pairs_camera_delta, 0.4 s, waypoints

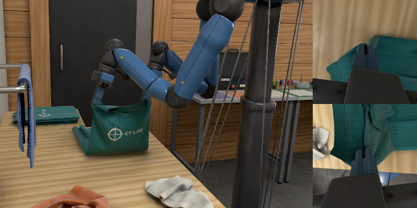R -45 -21 1496, -28 95 -12, -43 -1 90, 3. L -240 -10 1419, -35 93 10, -35 -23 91, 4. Base. Camera 1384, 4 -97 -23

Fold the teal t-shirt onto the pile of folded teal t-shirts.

R: position x=+0 y=+0 z=+2 rotation rx=-0.2 ry=+0.0 rz=-0.1 grip=-3 | L: position x=-1 y=+0 z=+2 rotation rx=-0.4 ry=+0.1 rz=-0.4 grip=-2 | base forward=+37 left=-88 turn_left=+0.1
